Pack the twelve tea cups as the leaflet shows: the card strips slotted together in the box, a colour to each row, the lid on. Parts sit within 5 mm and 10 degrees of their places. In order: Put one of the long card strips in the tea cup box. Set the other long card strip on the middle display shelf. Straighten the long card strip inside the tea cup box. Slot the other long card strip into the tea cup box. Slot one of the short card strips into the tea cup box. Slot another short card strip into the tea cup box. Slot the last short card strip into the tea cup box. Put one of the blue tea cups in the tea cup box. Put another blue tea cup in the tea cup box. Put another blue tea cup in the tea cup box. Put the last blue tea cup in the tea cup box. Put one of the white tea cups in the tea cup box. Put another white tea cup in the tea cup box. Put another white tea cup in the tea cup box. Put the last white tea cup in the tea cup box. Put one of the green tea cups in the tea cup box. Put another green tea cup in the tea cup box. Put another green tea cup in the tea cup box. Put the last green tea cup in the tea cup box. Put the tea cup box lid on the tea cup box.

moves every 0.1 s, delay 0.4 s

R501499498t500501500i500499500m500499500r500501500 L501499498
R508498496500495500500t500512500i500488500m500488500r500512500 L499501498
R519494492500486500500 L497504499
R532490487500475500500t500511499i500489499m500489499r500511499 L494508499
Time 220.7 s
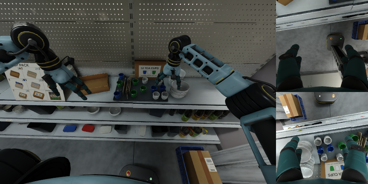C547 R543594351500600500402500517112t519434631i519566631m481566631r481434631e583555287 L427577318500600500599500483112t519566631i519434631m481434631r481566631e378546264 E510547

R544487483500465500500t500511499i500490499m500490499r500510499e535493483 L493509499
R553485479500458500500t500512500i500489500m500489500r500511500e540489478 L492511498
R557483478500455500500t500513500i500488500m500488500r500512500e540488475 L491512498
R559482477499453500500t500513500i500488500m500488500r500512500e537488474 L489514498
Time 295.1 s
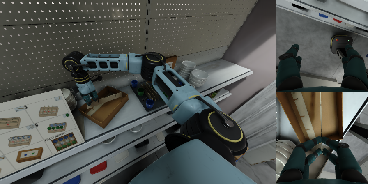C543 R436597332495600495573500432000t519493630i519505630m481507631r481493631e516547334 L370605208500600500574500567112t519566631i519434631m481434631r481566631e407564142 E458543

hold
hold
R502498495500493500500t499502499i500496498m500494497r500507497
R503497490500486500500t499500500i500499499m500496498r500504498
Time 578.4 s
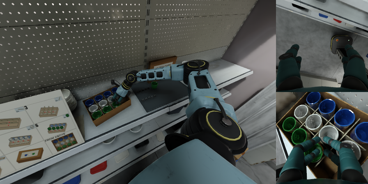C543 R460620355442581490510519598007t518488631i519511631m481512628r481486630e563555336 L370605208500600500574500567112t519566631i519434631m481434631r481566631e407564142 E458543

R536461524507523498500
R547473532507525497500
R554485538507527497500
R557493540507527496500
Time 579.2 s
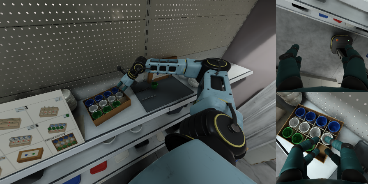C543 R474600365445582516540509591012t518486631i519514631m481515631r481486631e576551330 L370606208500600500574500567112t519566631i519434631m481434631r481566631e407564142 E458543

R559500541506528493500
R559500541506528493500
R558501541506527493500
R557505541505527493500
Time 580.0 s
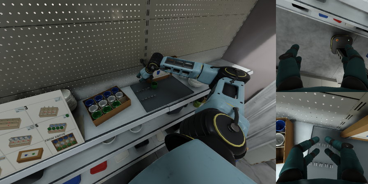C543 R510599392475582551584492554012t518486631i519514631m481515631r481486631e588555321 L370606208500600500574500567112t519566631i519434631m481434631r481566631e407564142 E458543

R508526504
R504517501
hold
hold
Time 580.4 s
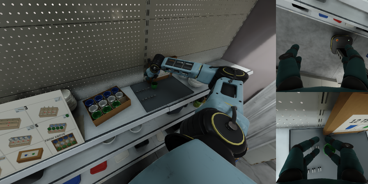C543 R524605403495581558594484531012t518486631i519514631m481515631r481486631e587555322 L370605208500600500574500567112t519566631i519434631m481434631r481566631e406564142 E458543

hold
hold
R501510499
R502520499
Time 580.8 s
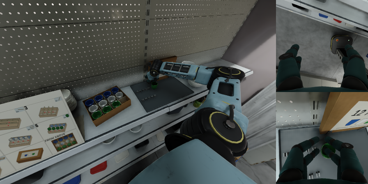C543 R526611404499581559595482526012t518486631i519514631m481515631r481486631e586556323 L370606208500600500574500567112t519566631i519434631m481434631r481566631e407564142 E458543

R502525499500501500500
R502522499
R502514499
R501507499
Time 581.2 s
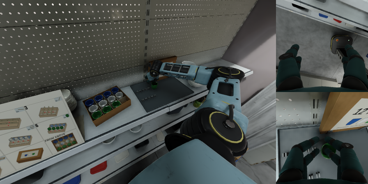C543 R526613404499581559595482526012t518486631i519514631m481515631r481486631e585556323 L370606208500600500574500567112t519566631i519434631m481434631r481566631e407564142 E458543

hold
hold
R501500499
hold
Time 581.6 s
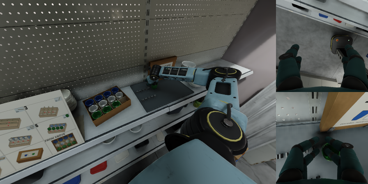C543 R527620404500581559595482525012t518486631i519514631m481515631r481486631e584556324 L370606208500600500574500567112t519566631i519434631m481434631r481566631e407564142 E458543

Rt500503500i500497500m500492499r500508499
Rm500487496r500513495
Ri500497500m500488496
Rm500490496r500508496
Rm500486492r500513493
Rm500485492r500516491
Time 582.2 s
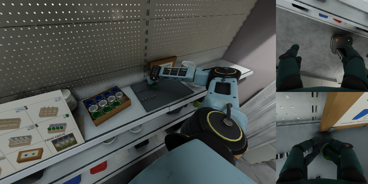C543 R527620404500581559595482525010t518487631i519513631m481511630r481489631e584556324 L370606208500600500574500567112t519566631i519434631m481434631r481566631e407564142 E458543

hold
Rr500516491
hold
hold
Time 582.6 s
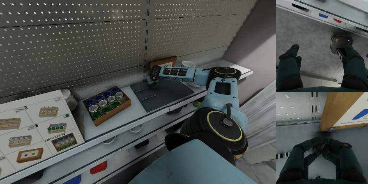C543 R527620404500581559595482525006t518489631i519511631m481507629r481493629e584556324 L370606208500600500574500567112t519566631i519434631m481434631r481566631e407564142 E458543

hold
hold
R500499499
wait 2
R500490499
R500480499
R500466499
R498456497
R490448491500504500500
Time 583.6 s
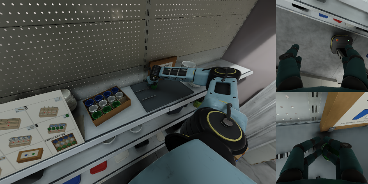C543 R527620404500581559595482525006t518489631i519511631m481507629r481493629e584556324 L370606208500600500574500567112t519566631i519434631m481434631r481566631e407564142 E458543

R478447483500508500500
R464456474500511500500
R452470466500512500500
R445483460500513500500e463487524
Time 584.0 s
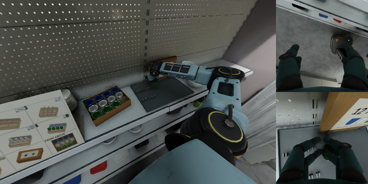C543 R526612404499581559595482525006t518489631i519511631m481507629r481493629e586556323 L370605208500600500574500567112t519566631i519434631m481434631r481566631e407564142 E458543

R441492457500513500500e453486527
R440496456501513499500e448484526
R440498456501513499500e440488525
R440499455500513500500e437488521
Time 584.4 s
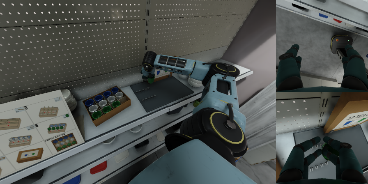C543 R515597396505581559597483515006t518489631i519511631m481507629r481493629e581554327 L370606208500600500574500567112t519566631i519434631m481434631r481566631e406564142 E458543

R440500455500513500500
R440501456500512500500
R442502457500512500500
R449507462499511500500
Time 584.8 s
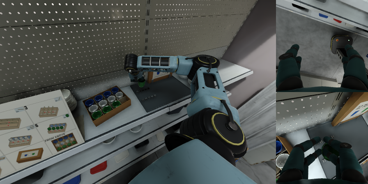C543 R497596382514580558598482501006t518489631i519511631m481507629r481493629e566549335 L370605208500600500574500567112t519566631i519434631m481434631r481566631e407564142 E458543

R458513468499509501500
R473519478
R486521488
R495516495
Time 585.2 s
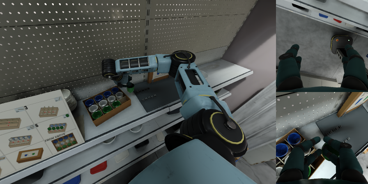C543 R478596369522580555597482487006t518489631i519511631m481507629r481493629e545547339 L370605208500600500574500567112t519566631i519434631m481434631r481566631e407564142 E458543

hold
R501504499
hold
hold
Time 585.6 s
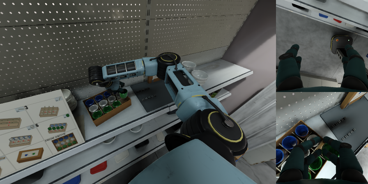C543 R469602362526581553596482481006t518489631i519511631m481507629r481493629e532548339 L370606208500600500574500567112t519566631i519434631m481434631r481566631e407564142 E458543

hold
hold
hold
R503499500
hold
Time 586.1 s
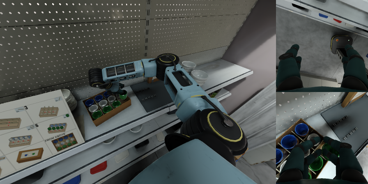C543 R469604362525581553597482481006t518489631i519511631m481507629r481493629e531550339 L370606208500600500574500567112t519566631i519434631m481434631r481566631e407564142 E458543

hold
R502500500
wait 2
R502512500
R502524500
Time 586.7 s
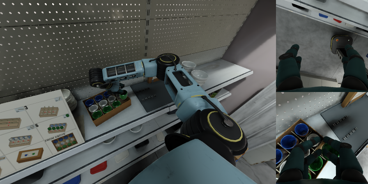C543 R469603362525581553597482481006t518489631i519511631m481507629r481493629e531549339 L370605208500600500574500567112t519566631i519434631m481434631r481566631e407564142 E458543

R502536500
R502540500
R502535500
R502528499
R502517499
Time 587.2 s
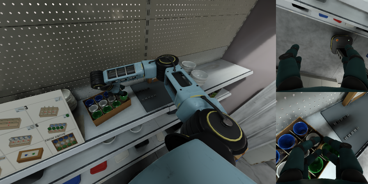C543 R469608362525581553597482481006t518489631i519511631m481507629r481493629e531551339 L370605208500600500574500567112t519566631i519434631m481434631r481566631e407564142 E458543

R502508499501500500500
hold
hold
R501500500
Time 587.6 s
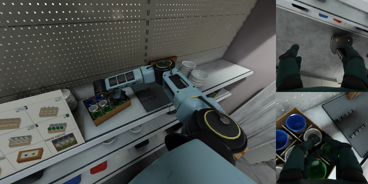C543 R469619362526581553597482481006t518489631i519511631m481507629r481493629e530556339 L370605208500600500574500567112t519566631i519434631m481434631r481566631e407564142 E458543

hold
Rm500504499r500494501
Rm500508499r500490502
Rr500487502
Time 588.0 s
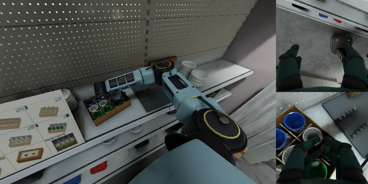C543 R469620362526580554596482481006t518489631i519511631m481507629r481493629e529557339 L370606208500600500574500567112t519566631i519434631m481434631r481566631e407564142 E458543

Rm500507500r500492501
Rm500501501r500497501
Rm500499501r500501501
Rm500498501r500504502
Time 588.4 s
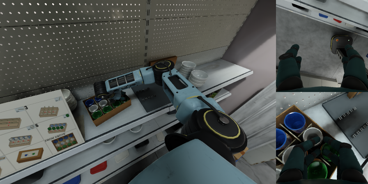C543 R469620362526580554596482481006t518489631i519511631m481510628r481489629e529557339 L370606208500600500574500567112t519566631i519434631m481434631r481566631e407564142 E458543

Rr500506501
Rm500499500r500506501
Rr500503499
Rr500499499
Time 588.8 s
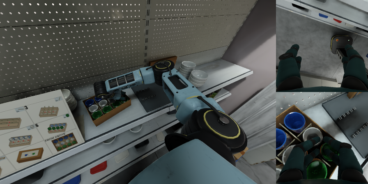C543 R469620362526580554597482481006t518489631i519511631m481514629r481487630e529557339 L370606208500600500574500567112t519566631i519434631m481434631r481566631e407564142 E458543

Rr500497499
hold
Rm500500501
hold
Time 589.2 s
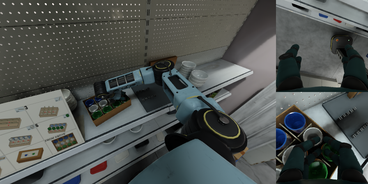C543 R469620362526580554596482481006t518489631i519511631m481513629r481492631e529557339 L370606208500600500574500567112t519566631i519434631m481434631r481566631e407564142 E458543

R501497500t500492500i500508500m500505501r500492501 Lt500495500i500505500m500505500r500495500
R501485500t500480500i500520500m500517501r500480501
R502470500499499501500t500470500i500530500m500528501r500468501 Lt500495500i500505500m500505500r500495500
R503458499498497506500t500465500i500536500m500536500r500454498 Lt500496500i500504500m500504500r500496500
R504451499496494512500t500472500i500530500m500530500r500465499 Lt500492502i500512503m500512503r500488503
R506452497493489519500r500481499 Lt500499500i500502500m500502500r500498500
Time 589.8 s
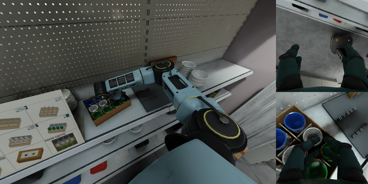C543 R469620362526580554596482481009t518487631i519512631m481514630r481488630e529557339 L370606208500600500574500567112t519565631i519435631m481435631r481565631e407564142 E458543

R509454496491486525500m500509499r500495500 Lt500493501i500512502m500512502r500488502
R513457493490483529500i500504499 Lt500503499i500496499m500496499r500504499
R516459490490483531500r500501500 Lt500503499i500496498m500496498r500504498
R519462486490482532500 Lt500504499i500494498m500494498r500506498
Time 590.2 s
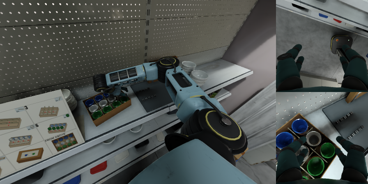C543 R470609362520582553598486484084t518449632i519549632m481549632r481446631e534552339 L370606208500600500574500567099t519557632i519443632m481443632r481557632e407564142 E458543

R521466483490482531500
R520471483491484528500
R518477484492487524500
R512485489494491517500
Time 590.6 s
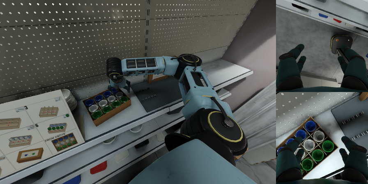C543 R471596360487589545599514501099t518442631i519558631m481557631r481441631e555550338 L370605208500600500574500567096t519557632i519445632m481445632r481555632e407564142 E458543

hold
hold
R501498499
R501499499
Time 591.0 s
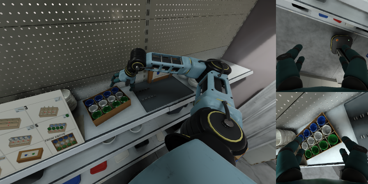C543 R476586355454583531589544515100t518442631i519558631m481558631r481442631e577552329 L370605208500600500574500567100t519558631i519442631m481442631r481558631e406564142 E458543

hold
hold
hold
R501500499
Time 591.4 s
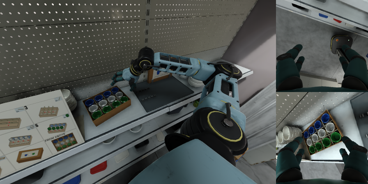C543 R478584353446580526584552517100t518442631i519558631m481558631r481442631e582553326 L370605208500600500574500567100t519558631i519442631m481442631r481558631e407564142 E458543

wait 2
B500497500
B499489499
B499478497
B498466495
B498456493
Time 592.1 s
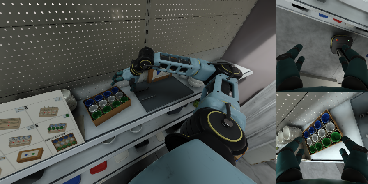C543 R478584353445580526584552517100t518442631i519558631m481558631r481442631e582553326 L370605208500600500574500567100t519558631i519442631m481442631r481558631e407564142 E458543

B497448492
B497443492
B496439492
B496438491
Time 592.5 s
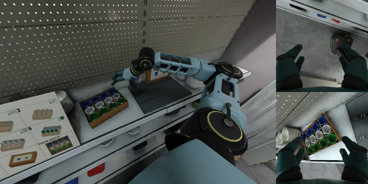C543 R478584354446580526584551517100t518442631i519558631m481558631r481442631e586553329 L371606209501600500574499567100t519558631i519442631m481442631r481558631e410564146 E458543

B497439491
B497444492
B497450493
B498458494
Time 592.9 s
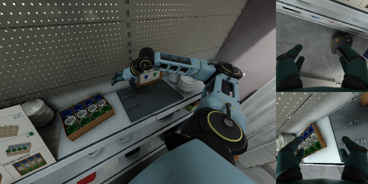C543 R478584353445580526584552517100t518442631i519558631m481558631r481442631e582553326 L370605208500600500574500567100t519558631i519442631m481442631r481558631e407564142 E458543

B498467496
B499479497
B500491499
hold
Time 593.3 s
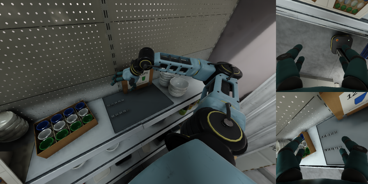C543 R477584353445580526584552517100t518442631i519558631m481558631r481442631e581553325 L370605208500600500574500567100t519558631i519442631m481442631r481558631e406564141 E458543

hold
hold
hold
hold
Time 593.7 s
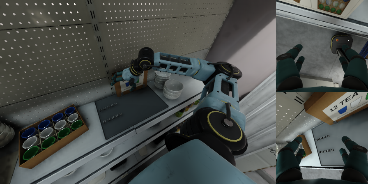C543 R477584353445580526584552517100t518442631i519558631m481558631r481442631e580553325 L369605207500600500574500567100t519558631i519442631m481442631r481558631e405564141 E458543

R502502501 L502501500
R501507499e499507500 L501507499e499507500
R500513498e499514500 L500514499e500514501
R500516498e500518500 L500517499e499518501
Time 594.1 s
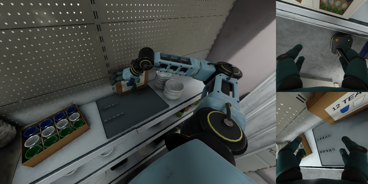C543 R478584353446580526584552517100t518442631i519558631m481558631r481442631e583553326 L370606208500600500574500567100t519558631i519442631m481442631r481558631e407564143 E458543

R501513499e499515501 L501513500e499514501
hold
hold
hold
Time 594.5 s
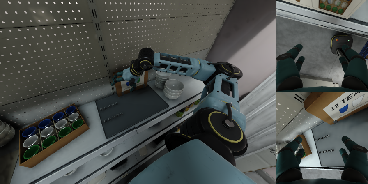C543 R478584353445580526584552517100t518442631i519558631m481558631r481442631e582553326 L370606208500600500574500567100t519558631i519442631m481442631r481558631e407564142 E458543

hold
E503500
E521500
E551498
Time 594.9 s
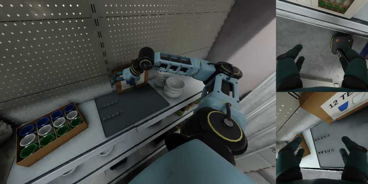C543 R478584353445580526584552517100t518442631i519558631m481558631r481442631e582553326 L370605208500600500574500567100t519558631i519442631m481442631r481558631e407564142 E458543

E583497
E604496
E604496
E584496
E551498
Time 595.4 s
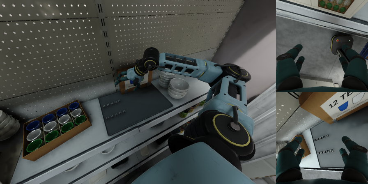C543 R487584354448580530585552510100t518442631i519558631m481558631r481442631e589553319 L369605218500600500579500561100t519558631i519442631m481442631r481558631e400564150 E462543

hold
hold
hold
hold
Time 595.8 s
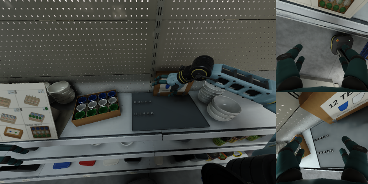C542 R540584348465580549582552474100t518442631i519558631m481558631r481442631e619553274 L376606273500600500597500523100t519558631i519442631m481442631r481558631e377564197 E487542

hold
hold
hold
R501501499499503504500
R501504499498508513500
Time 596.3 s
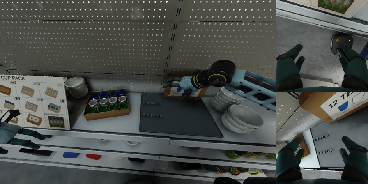C542 R550584344469580552579552468100t518442631i519558631m481558631r481442631e623553264 L380606283500600500599500515100t519558631i519442631m481442631r481558631e375564208 E492542

R503507500496516525500
R507509500493525538500
R514507501490535551500
R525503502488543561500
R539496502488549570500
R556489501490553575500e500492433
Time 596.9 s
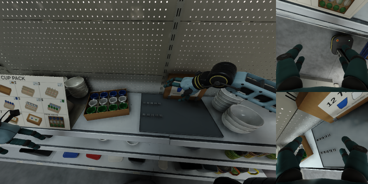C542 R550585344464577553570559461100t518442631i519558631m481558631r481442631e624554261 L380606283500600500599500515100t519558631i519442631m481442631r481558631e375564208 E492542

R573482499494554576500
R586477493498552573500e489480434
R592474487503548567500e487478440
R589474480507542558500e484477450
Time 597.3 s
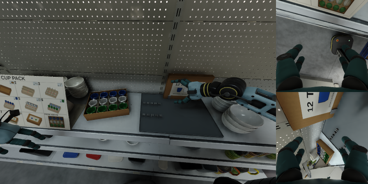C542 R556587346448556564504577436100t518442631i519558631m481558631r481442631e626555246 L380606283500600500599500515100t519558631i519442631m481442631r481558631e375564208 E492542

R578477478509534546500e485479459
R560482479509525533500e487483472
R539488485507516520500
hold
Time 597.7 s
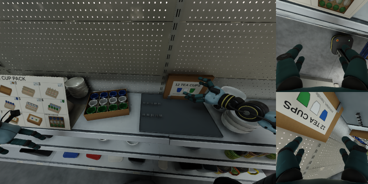C542 R580580346461521590420540456100t518442631i519558631m481558631r481442631e624551226 L380606283500600500599500515100t519558631i519442631m481442631r481558631e374564208 E492542

hold
hold
hold
hold
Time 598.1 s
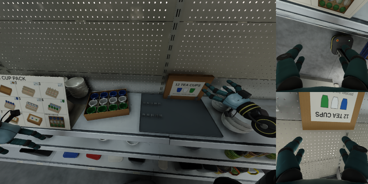C542 R601573340486502599401503486100t518442631i519558631m481558631r481442631e620545215 L380606283500600500599500515100t519558631i519442631m481442631r481558631e374564208 E492542

hold
hold
hold
R499500500
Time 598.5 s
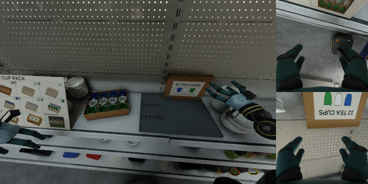C542 R603573339489500599401500489100t518442631i519558631m481558631r481442631e620545214 L380606283500600500599500515100t519558631i519442631m481442631r481558631e374564208 E492542

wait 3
L501491493
L502482487
L503471479
L504464475e504501487
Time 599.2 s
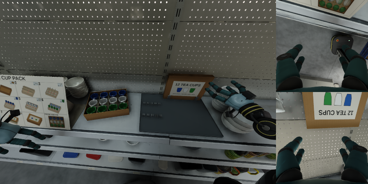C542 R603573339489500599401500489100t518442631i519558631m481558631r481442631e620545214 L380606283500600500599500515100t519558631i519442631m481442631r481558631e374564208 E492542

L504461473e503497486
L504463473e503494487
L503468477e502492489
L502474482e502491492
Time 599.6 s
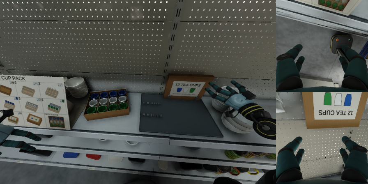C542 R603573339489500599401500489100t518442631i519558631m481558631r481442631e620545214 L381602280500600500599500515100t519558631i519442631m481442631r481558631e375565206 E492542

L502484488
hold
hold
L500499499
